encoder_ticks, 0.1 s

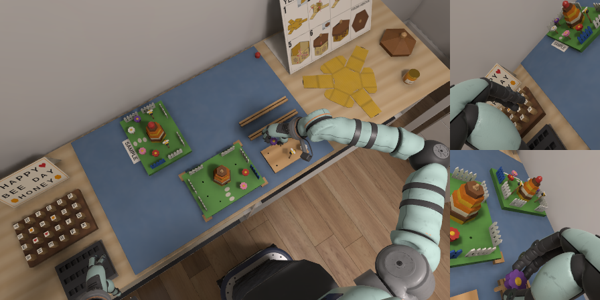R joints 59 74 -48 109 96 -65 30, 520 -235 168, 0 0 -100, 80 60 -1, 20, tips 13 22 105, 20 54 105, 6 54 106. L joints 17 122 -12 130 97 -49 65, 418 352 251, 0 0 -100, -100 0 0, 81, tips 13 10 103, 18 -89 104, 3 -89 105. Torso joints 243. Base. Camera 304 80 1098, 27 -17 -95, -52 -85 0
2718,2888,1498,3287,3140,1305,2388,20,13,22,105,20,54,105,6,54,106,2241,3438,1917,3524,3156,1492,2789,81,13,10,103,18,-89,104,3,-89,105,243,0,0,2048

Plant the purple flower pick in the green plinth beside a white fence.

2779,2821,1450,3337,3027,1233,2641,5,13,27,104,20,52,105,6,52,105,2243,3439,1915,3524,3156,1493,2788,81,13,10,103,18,-89,104,3,-89,105,243,0,0,2048
